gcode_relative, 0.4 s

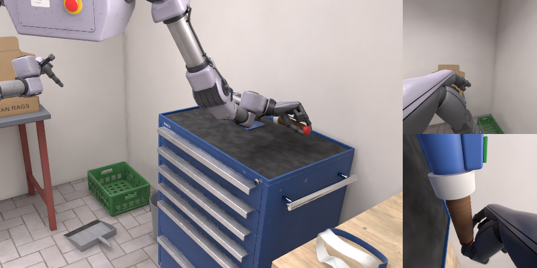R 409 -657 90, -36 -72 -59, 62 -66 42, 13, tips 14 28 124, 22 67 126, 5 45 63, -12 43 56, -28 41 51. L 361 317 196, 71 -20 -67, -55 -76 -36, 96, tips 15 12 123, 26 -105 124, 5 -106 125, -16 -106 122, -40 -102 103. Base. Camera -979 -575 638, 89 20 -40, 23 -97 5

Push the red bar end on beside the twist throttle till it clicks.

T1 G91 G1 X1.6 Y0.2 Z0.7 A6.2 B7.4 C0.3 S0.1
